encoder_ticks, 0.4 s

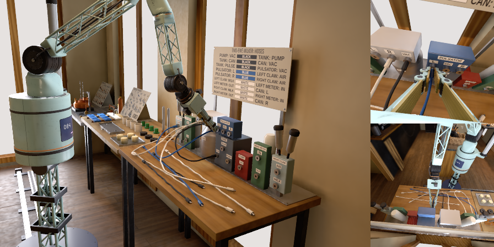R joints 1 53 116 -49 -36 12, 891 139 229, 54 44 -72, 63 -77 0, 13. Torso joints 335. Base. Camera 948 -1480 639, -12 96 -24, 99 13 2
2057,2646,3370,1486,1636,2185,13,335,0,0,2048

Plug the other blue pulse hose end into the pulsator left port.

2051,2651,3358,1487,1632,2190,0,335,0,0,2048
